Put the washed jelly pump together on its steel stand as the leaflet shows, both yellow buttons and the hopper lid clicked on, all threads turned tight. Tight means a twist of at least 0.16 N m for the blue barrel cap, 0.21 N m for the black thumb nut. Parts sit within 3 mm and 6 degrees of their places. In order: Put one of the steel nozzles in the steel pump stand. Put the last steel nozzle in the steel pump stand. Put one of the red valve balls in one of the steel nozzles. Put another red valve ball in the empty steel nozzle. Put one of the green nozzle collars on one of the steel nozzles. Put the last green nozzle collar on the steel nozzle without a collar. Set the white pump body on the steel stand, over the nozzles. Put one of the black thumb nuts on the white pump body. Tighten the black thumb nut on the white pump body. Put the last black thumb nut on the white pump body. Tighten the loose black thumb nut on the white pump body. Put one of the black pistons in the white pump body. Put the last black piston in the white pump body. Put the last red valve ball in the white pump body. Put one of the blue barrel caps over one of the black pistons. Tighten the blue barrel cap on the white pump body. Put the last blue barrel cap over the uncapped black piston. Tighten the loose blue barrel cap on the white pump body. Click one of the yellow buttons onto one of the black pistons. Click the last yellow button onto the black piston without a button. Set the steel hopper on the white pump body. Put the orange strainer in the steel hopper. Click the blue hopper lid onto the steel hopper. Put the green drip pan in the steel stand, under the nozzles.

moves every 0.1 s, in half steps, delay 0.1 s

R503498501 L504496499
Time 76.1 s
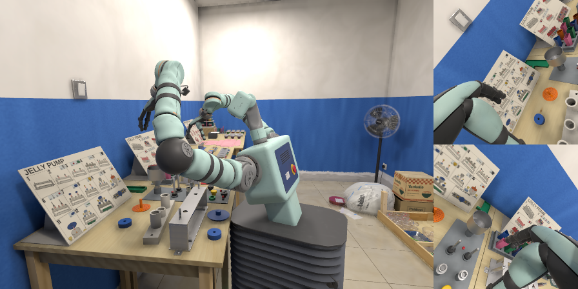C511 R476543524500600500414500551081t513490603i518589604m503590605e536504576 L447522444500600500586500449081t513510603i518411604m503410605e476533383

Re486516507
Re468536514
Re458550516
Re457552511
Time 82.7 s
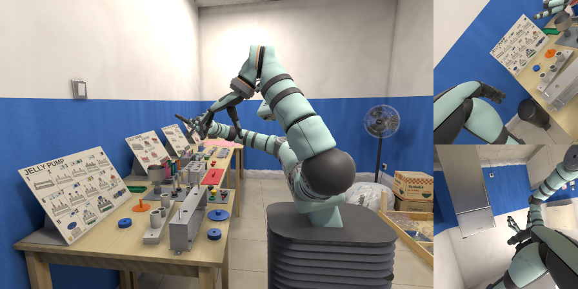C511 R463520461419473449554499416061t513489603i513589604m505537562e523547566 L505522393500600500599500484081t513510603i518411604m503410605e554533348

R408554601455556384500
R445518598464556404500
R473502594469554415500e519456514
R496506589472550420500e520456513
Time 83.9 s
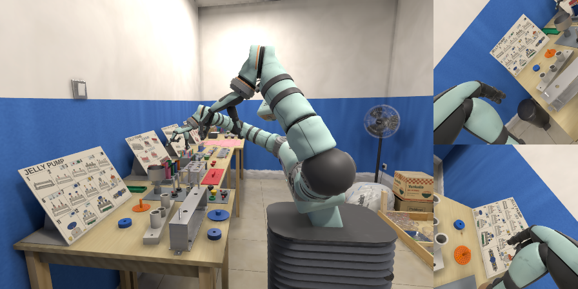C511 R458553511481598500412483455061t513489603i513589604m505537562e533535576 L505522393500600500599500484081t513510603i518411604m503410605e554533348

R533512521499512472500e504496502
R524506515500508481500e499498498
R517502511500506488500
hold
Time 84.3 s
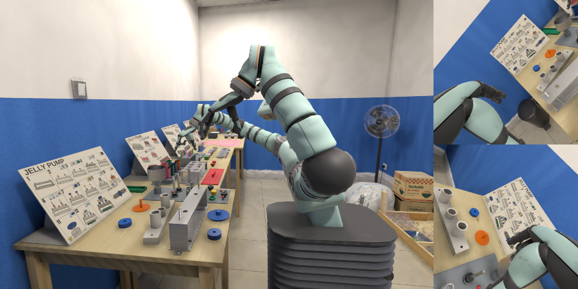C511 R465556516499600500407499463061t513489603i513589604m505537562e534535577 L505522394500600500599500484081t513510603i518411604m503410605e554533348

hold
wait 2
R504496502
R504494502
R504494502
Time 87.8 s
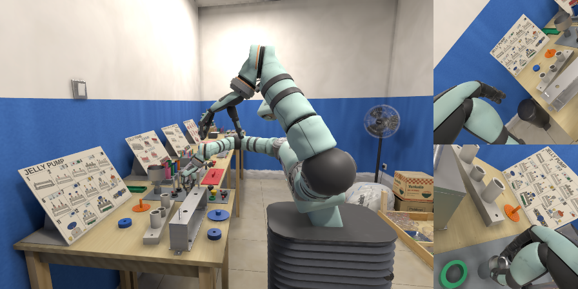C511 R466605516500600500407500464008t513524604i513554605m505536561e534560583 L505522394500600500599500484081t513510603i518411604m503410605e554533348

Ri501491498m500500497
Rt501509498
Rm500500497
hold
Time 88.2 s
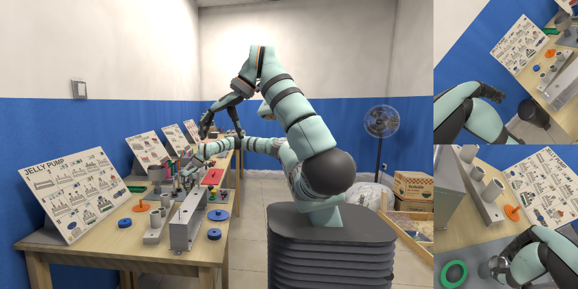C511 R466605516500600500407500464007t513525604i514553605m506537557e534560583 L505522394500600500599500484081t513510603i518411604m503410605e554533348

R501494502
R501476502m500500498
R503454501
R503428498
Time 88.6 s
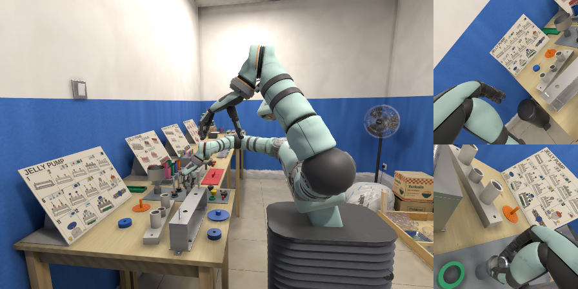C511 R466601516500600500407500464007t513525604i514553605m506537555e534557583 L505522394500600500599500484081t513510603i518411604m503410605e554533348

R505410490500498500500m500501498
R514408460500494500500
R523416425500492500500
R531432401500490500500
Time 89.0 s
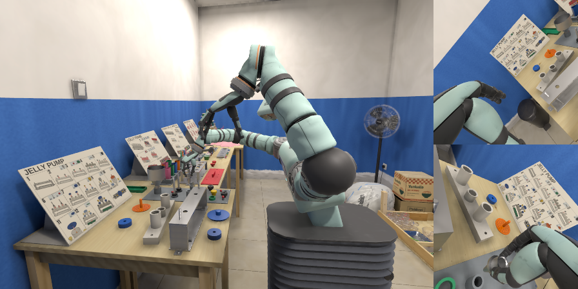C511 R468582507500600500408500461008t513525604i514553605m506538553e531547578 L505522394500600500599500484081t513510603i518411604m503410605e554533348

R535450389500488500500
R535464386500486500500
R535476389500486500500
R531496401498488501500
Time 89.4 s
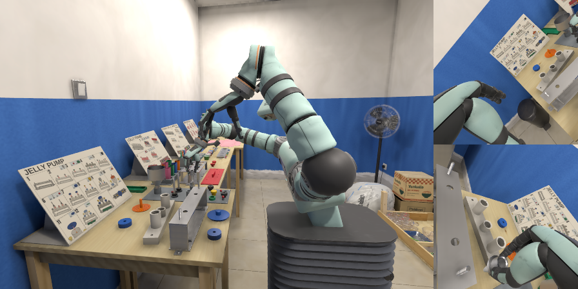C511 R476574483500600501412501452008t513525604i514553605m506538553e523540563 L505522393500600500599500484081t513510603i518411604m503410605e554533348

R527516418498492501500
R519530452498494501500
R508534483
R503522498
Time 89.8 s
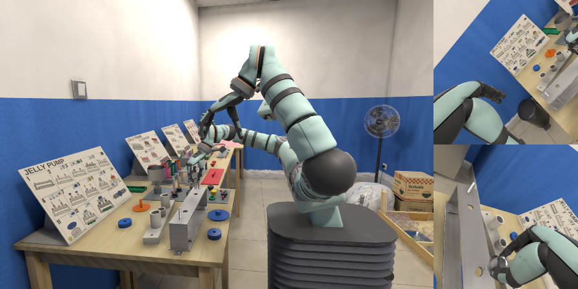C511 R479580470500600501415500448008t513525604i514553605m506538553e519542555 L505522393500600500599500484081t513510603i518411604m503410605e554533348

hold
hold
hold
R502504503
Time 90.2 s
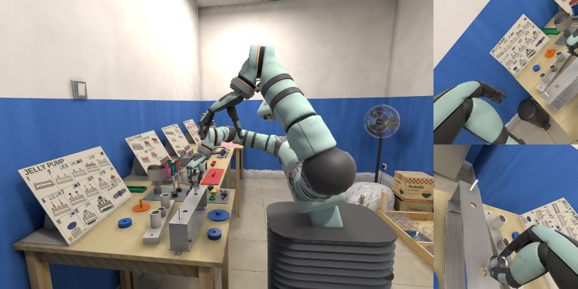C511 R479581470499600500415500448008t513525604i514553605m506538553e519543555 L505522393500600500599500484081t513510603i518411604m503410605e554533348

R502514503
R502526503
R502532503499500503500
R504530502
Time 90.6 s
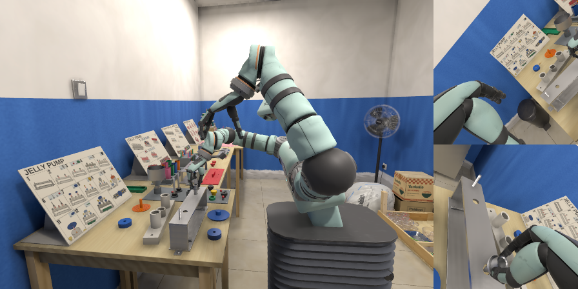C511 R479587471499600500415499448008t513525604i514553605m506538553e518547555 L505522393500600500599500484081t513510603i518411604m503410605e554533348

R506522501
R503510501
hold
hold
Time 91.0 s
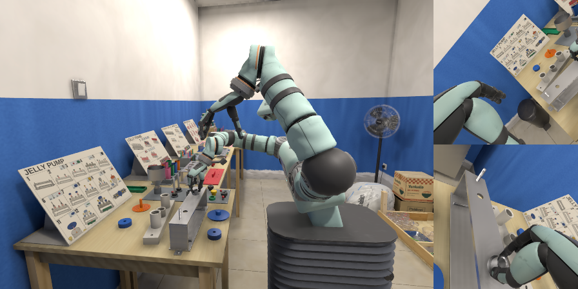C511 R479591471498600500415499448008t513525604i514553605m506538553e518549556 L505522393500600500599500484081t513510603i518411604m503410605e554533348

hold
R504498502t500505499i500496499
Rt499500500i500499500
Rt500499500i500501500
Rt500498500i500501500
Rt500498500i500502500
Rt500497500i500503500
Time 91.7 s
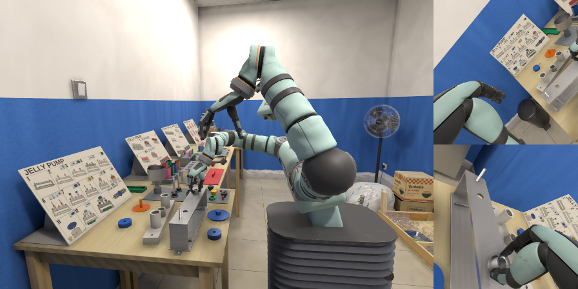C511 R479591471499600500415499448012t513523604i513556605m506538553e518549556 L505522393500600500599500484081t513510603i518411604m503410605e554533348

Rt500496500i500504500
Rm500499504
Rm500499506
Rm500499506
Rm500500505
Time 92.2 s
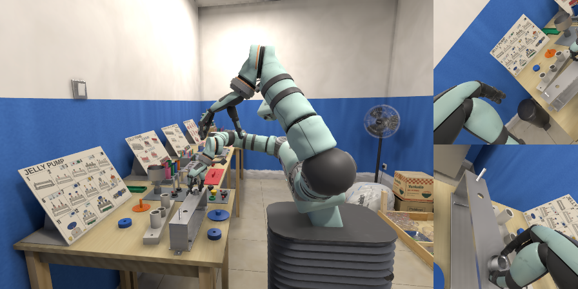C511 R479591471498600500415499448016t512519604i513559605m506536558e518549556 L505522393500600500599500484081t513510603i518411604m503410605e554533348

hold
Rt500499500i499501500m500500502
hold
Rm500500501
R501484502
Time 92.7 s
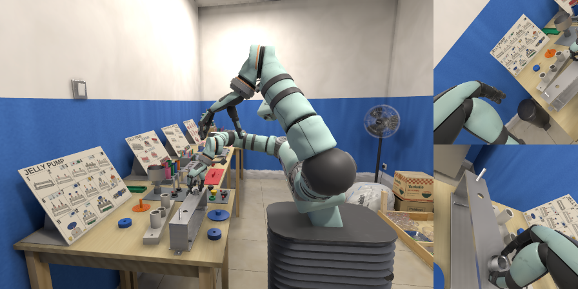C511 R479591471499600500415499448017t512519604i512560605m506536562e518549556 L505522393500600500599500484081t513510603i518411604m503410605e554533348

R501460502
R498442523t500499500i500501500
R494434557
R488452591
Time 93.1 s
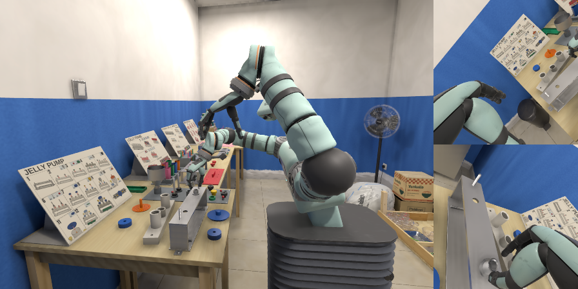C511 R479582474498600500415499448018t512518604i512561605m506536562e521543560 L505522393500600500599500484081t513510603i518411604m503410605e554533348

R485484615
R483514624501500497500
R482530622
R481538617
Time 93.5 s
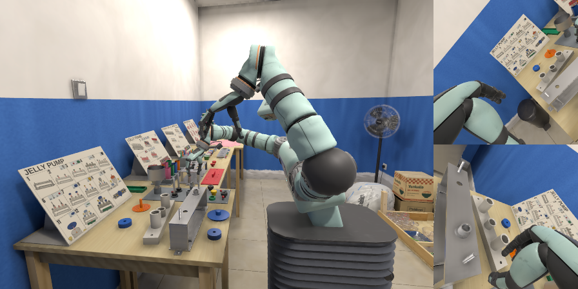C511 R475581499499600499415499448018t512518604i512561605m506536562e531548578 L505522394500600500599500484081t513510603i518411604m503410605e554533348

R483542616
R484544611502502499500
R487546604
R490546583
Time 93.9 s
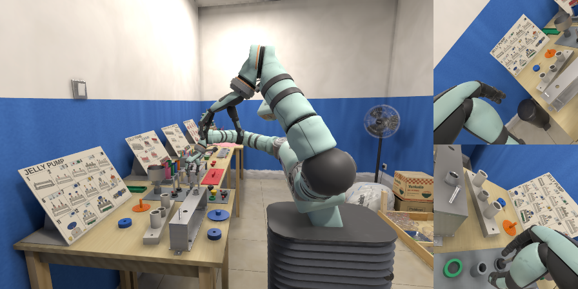C511 R470591523500600500414500448018t512518604i512561605m506536562e542555590 L505522394500600500599500484081t513510603i518411604m503410605e554533348

R493542555
R496530527
R501512509
hold
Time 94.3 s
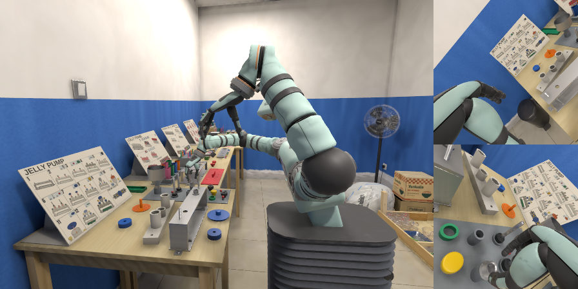C511 R469599534500600500414500448018t512518604i512561605m506536562e545559593 L505522394500600500599500484081t513510603i518411604m503410605e554533348

R502496499500500500500
hold
hold
hold
hold
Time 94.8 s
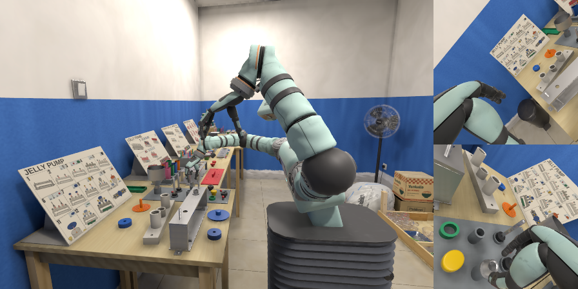C511 R469599533500600500414500448018t512518604i512561605m506536562e545559593 L505522394500600500599500484081t513510603i518411604m503410605e554533348

R502496499
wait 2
R503510501
R503522501t500503500i500497500
R503526501t501503500
R503522501t501507499i501492499m500500498
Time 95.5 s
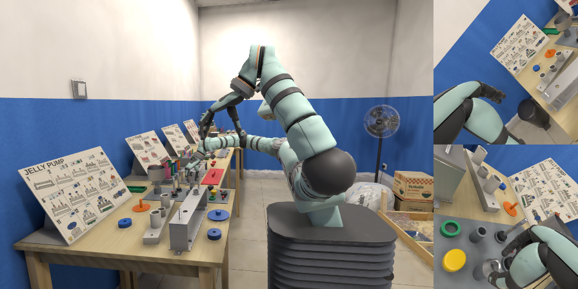C511 R469602533500600500414500448017t512519604i512560605m506536562e545561593 L505522394500600500599500484081t513510603i518411604m503410605e554533348

R503512501t501500500i500498500m499500500
Rt500504499i500495499
Rt500499500i500502500m500500501
Rt500500501i500498500
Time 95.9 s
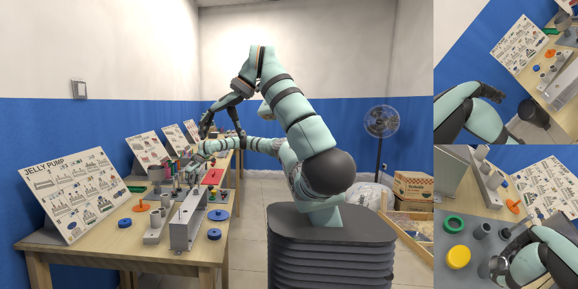C511 R469605533500600500414500448011t513523604i513555605m505536562e545562593 L505522394500600500599500484081t513510603i518411604m503410605e554533348

Ri500499500
Rt500504499i500495499m500500499
Rt500510498i501490498m500500497
Rt501511497i502489497
Rm500500497
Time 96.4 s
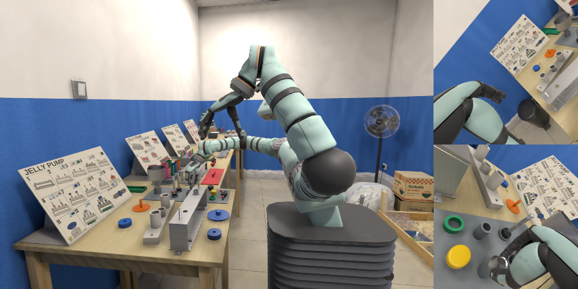C511 R469605533500600500414500448008t513524604i513553605m505536560e545562593 L505522394500600500599500484081t513510603i518411604m503410605e554533348

Rm500500497
hold
Rm500500497
R502492499
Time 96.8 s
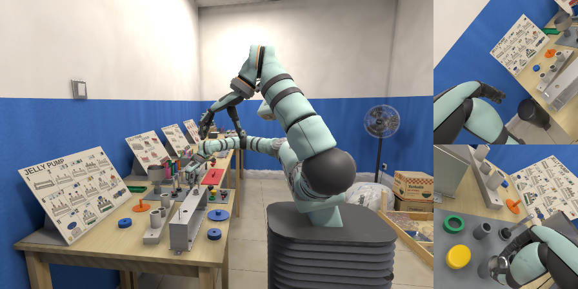C511 R469605533500600500414500448008t513524604i514553605m505536556e545562593 L505522394500600500599500484081t513510603i518411604m503410605e554533348

R502474499
R502450499m500501498
R502424492
R505408478
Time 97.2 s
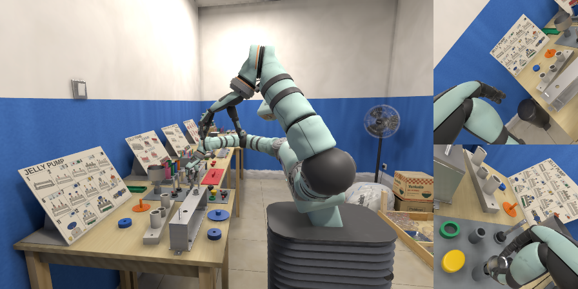C511 R468596533500600500414500448008t513524604i514553605m505537554e545557592 L505522394500600500599500484081t513510603i518411604m503410605e554533348

R504420437e466458470
R506440396
R506458374
R507470369
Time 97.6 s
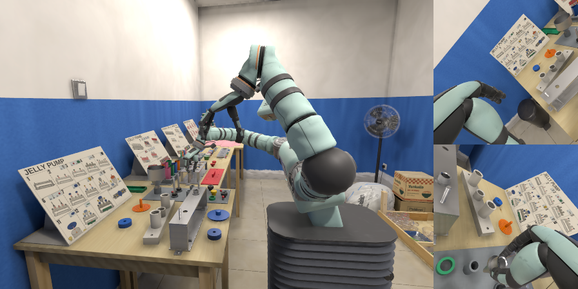C511 R469582513500600500414501448008t513524604i514553605m505537553e534549583 L505522394500600500599500484081t513510603i518411604m503410605e554533348

R507478369
R509480368
R509484368
R508488370
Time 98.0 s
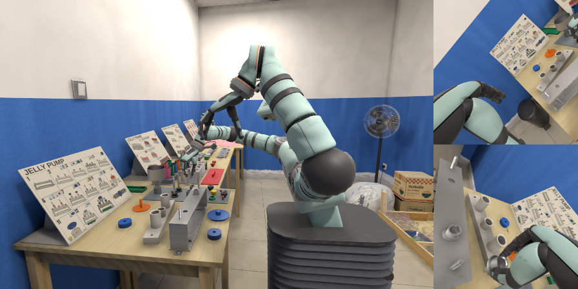C511 R471579484501600501414501448008t513524604i514553605m505537553e522544563 L505522393500600500599500484081t513510603i518411604m503410605e554533348

R508488370
R508490373
R509492375t503510498m500501499
R509496379
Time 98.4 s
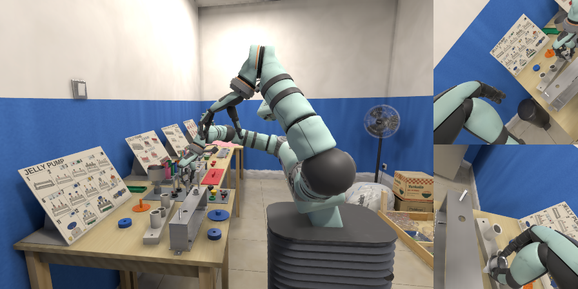C511 R472577455501600501414501448008t513524604i514553605m505538553e516540537 L505522393500600500599500484081t513510603i518411604m503410605e554533348

R508500387
R506506403
R504514433
R503522465
